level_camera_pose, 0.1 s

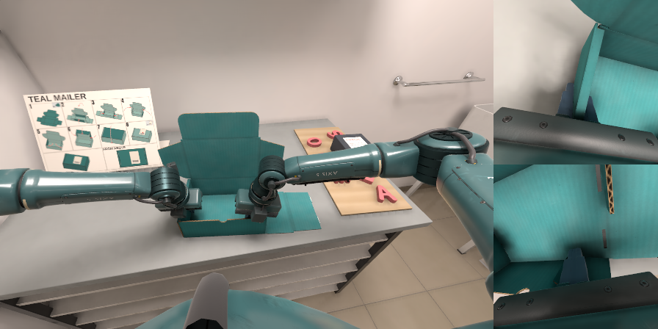R 4 494 305, -25 97 -1, 97 25 6, 0. L -181 498 358, -3 93 36, 100 0 6, 10. Base. Head -9 41. Camera 1360, 0 66 75, 100 0 0
R501624326475597499597525506000 L455625339497593536600500506010 B500500500 E500500

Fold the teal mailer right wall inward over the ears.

R501624327476597498597525506000 L454627340497592538600500507008
